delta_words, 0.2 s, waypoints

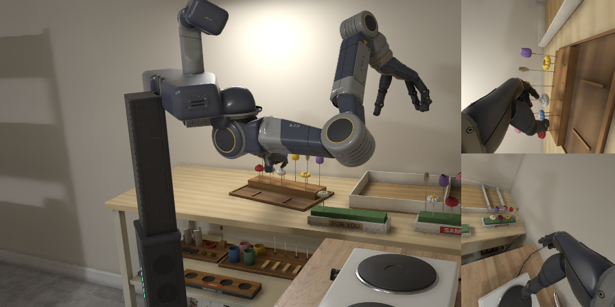R 408 248 1281, 1 100 1, 98 -1 22, 96, tips 15 -12 123, 21 106 124, 4 106 125, -13 107 122, -28 104 102. L 140 605 2030, -12 73 67, -94 12 -31, 33, tips 15 -14 124, 15 -80 126, 6 -44 74, -10 -41 66, -21 -39 60. Base. Camera 743, -2 25 97, 100 7 0

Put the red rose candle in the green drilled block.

R right 0 tipaway 0 L left 28 down 2 away 53 cw 2 close 1t500501500i500500500m500500500r500500500l500500500 B500500500
